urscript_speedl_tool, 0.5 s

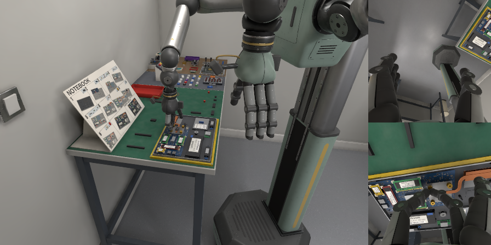R -57 566 894, 0 100 0, 27 0 96, 0, tips 0 -8 144, 23 91 138, 0 7 146, -23 91 138. L 143 261 466, 0 100 0, -17 0 98, 126, tips 0 76 145, 23 -74 147, 0 -74 147, -23 -74 147. Base. Camera 620, 0 52 85, 100 0 0

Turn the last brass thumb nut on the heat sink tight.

speedl(in_tool([0.000, 0.000, 0.025, -0.01, 0.01, -0.84]), a=5) # right
rq_move(255) # right
set_thumb([0.000, 0.000, 0.000]) # right
set_index([0.000, 0.000, 0.000]) # right
set_middle([0.000, 0.000, 0.000]) # right
set_ring([0.000, 0.000, 0.000]) # right
speedl(in_tool([-0.001, 0.000, -0.001, 0.00, 0.00, 0.00]), a=5) # left
rq_move(0) # left
set_thumb([0.000, 0.000, 0.000]) # left
set_index([0.000, 0.000, 0.000]) # left
set_middle([0.000, 0.000, 0.000]) # left
set_ring([0.000, 0.000, 0.000]) # left
set_base([0.000, 0.000, 0.000])
